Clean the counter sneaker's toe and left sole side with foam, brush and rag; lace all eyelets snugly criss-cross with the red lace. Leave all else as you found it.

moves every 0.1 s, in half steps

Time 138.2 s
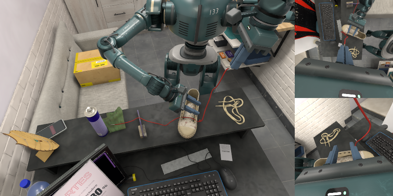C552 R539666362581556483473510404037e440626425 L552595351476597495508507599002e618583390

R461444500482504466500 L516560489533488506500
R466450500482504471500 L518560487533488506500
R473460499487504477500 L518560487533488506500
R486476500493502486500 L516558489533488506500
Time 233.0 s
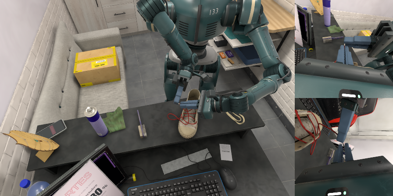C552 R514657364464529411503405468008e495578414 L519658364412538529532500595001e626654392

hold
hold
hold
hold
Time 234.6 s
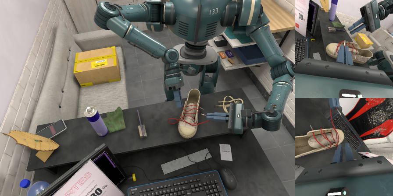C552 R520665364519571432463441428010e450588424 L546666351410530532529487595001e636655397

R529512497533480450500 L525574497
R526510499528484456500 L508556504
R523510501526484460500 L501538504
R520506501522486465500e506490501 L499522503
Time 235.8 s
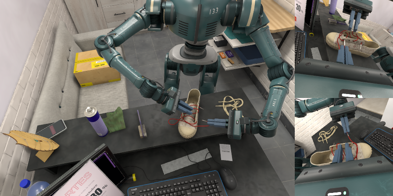C552 R533673362583552481470514406010e438626428 L548679353410529532529486595001e636660400

R527546493503498493500 L507514527
R521534495 L503512525
R510518498 L497506517
L493500507
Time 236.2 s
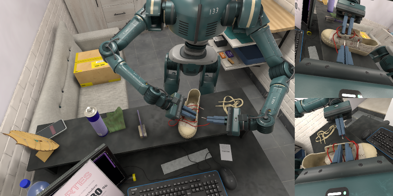C552 R537679361584551481470515406010e441632426 L548681358410529532529486595001e639662403

L494498502
hold
hold
hold
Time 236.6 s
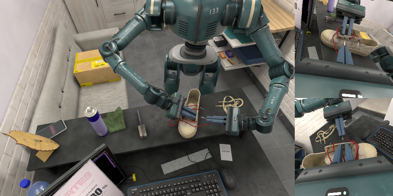C552 R537679361584551481470515406010e441632425 L548681358410529532529486595001e639662403

hold
hold
hold
hold
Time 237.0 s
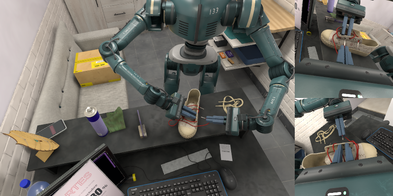C552 R537679361584551481470515406010e441632425 L548681358410529532529486595001e639662403

hold
hold
hold
hold
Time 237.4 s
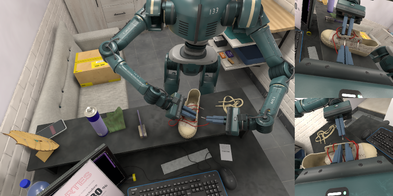C552 R537679361584551481470515406010e441632425 L548681358410529532529486595001e639662403

hold
hold
hold
L499500498498504490500
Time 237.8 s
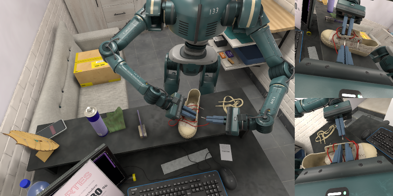C552 R537679361584551481470515406010e441632425 L548681358410530532529486594001e639662403

L497500499492510478500
L496498498493510476500
L499498498492508478500
L499498498495506486500
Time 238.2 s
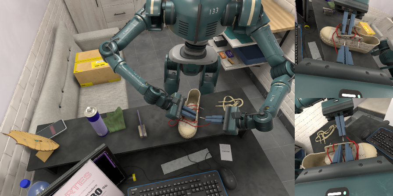C552 R536679361584551481470515406010e441632425 L547680358419546536533486593001e638657399

hold
hold
hold
hold
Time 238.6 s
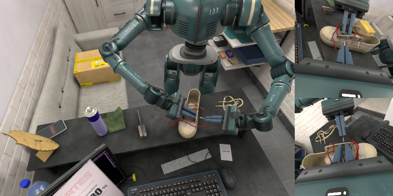C552 R537679361584551481470515406010e441632425 L547680358419547536534486593001e637656398

hold
hold
R499496498 L498502501
R499492498 L495502503
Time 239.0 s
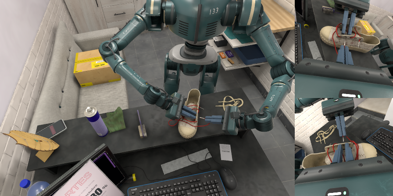C552 R536678361584551481470515406010e441632425 L547681358419547536534486593001e637656398

L492500506
L491500504
R499500498 L491500501
L493500500
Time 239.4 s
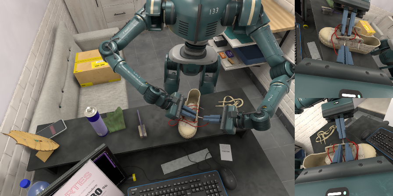C552 R536678360584551481470515406010e441632425 L545681358419547536534486593001e636656398

R500500500 L494500502
L494500502
L494498502
L491498501
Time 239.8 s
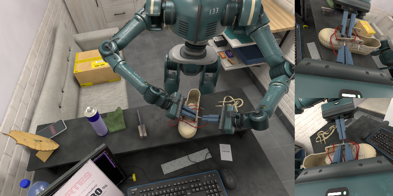C552 R536678361584551481470515406010e441632425 L544680359419547536534486593001e636656398

L488498504
L486498505
L486498505
L485498503
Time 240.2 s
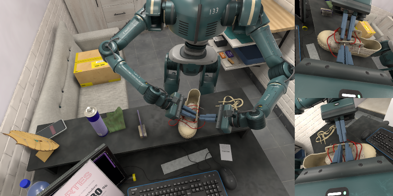C552 R536678361584551481470515406010e441632425 L541680360419547537534486593001e635657397

L485498503
L490498502
hold
hold
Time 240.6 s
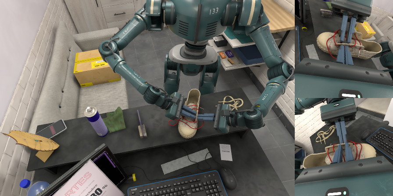C552 R536678361584551481470515406010e441632425 L539680360419547536534486593001e633657397

R500500500500500500490
hold
hold
hold
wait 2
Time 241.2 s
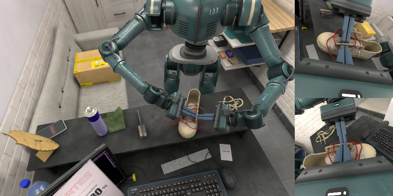C552 R536678361584551481470515406002e441632425 L539680360419547536534486593001e633657397

L498500501500500500513
hold
L500500500
hold
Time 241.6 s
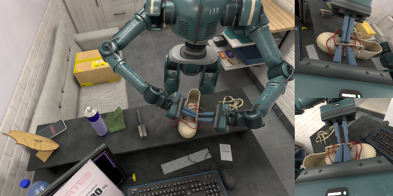C552 R536678361584551481470515406002e441632425 L539680360419547536534486593014e633657397

hold
hold
hold
hold
L503490501
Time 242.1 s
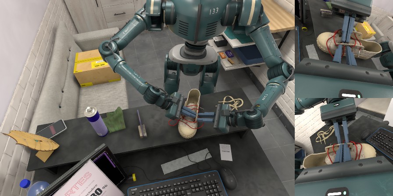C552 R536678361584551481470515406002e441632426 L539680360419547536534486593014e633657397

L507470500
L506460508
L498464528
L489476540
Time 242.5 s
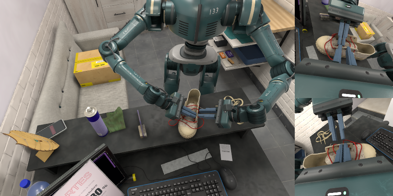C552 R536678361584551481470515406002e441632425 L540674362419547536534486593014e636655397

L485492535
L488504521
L494508509
L499506503
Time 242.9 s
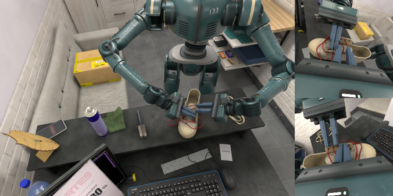C552 R536678361584551481470515406002e441632425 L537672368419547536534486593014e638655398

L500506500
R496498501
R488498504
R482494505
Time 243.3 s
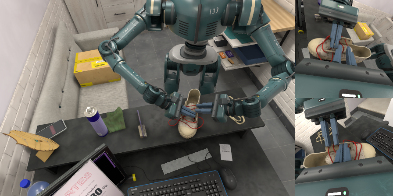C552 R535677361584551481470514406002e441632426 L537673368419546536534486593015e638656398

R477488506
R482470505499500503500
R493448505
R503430501498502511500
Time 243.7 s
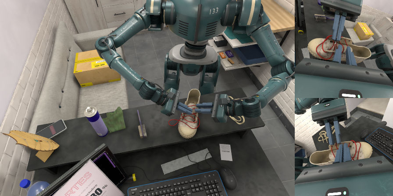C552 R532673362583552481470514406002e437627428 L537673368419546537534486593015e638656398

R506422498498506521500
R509416496496508529500e516374489
R510416498496510532500e530368491
R508414497495510535500e538376498
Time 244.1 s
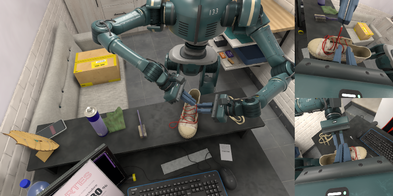C552 R533654362570567475463504407002e441603426 L537673368419546537534486593015e638656398

R507412495495510535500
R507412495495510535500
R508412497495510535500
R508414497495510535500
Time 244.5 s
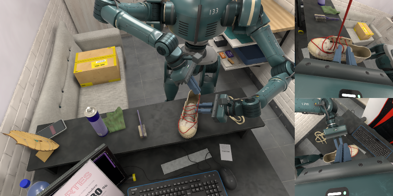C552 R535637361551580468457492410002e451581427 L537673368419546537534486593015e638656398

R507414495494510533500
R505424497493510529500
R503442498496508522500e549450515
R502464499497504514500
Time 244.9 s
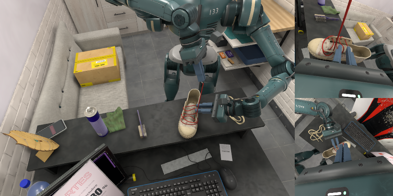C552 R536619361527588462453477414002e464567430 L537673368419546537534486593015e638656398

hold
R500498500
R499500498500500500500
hold
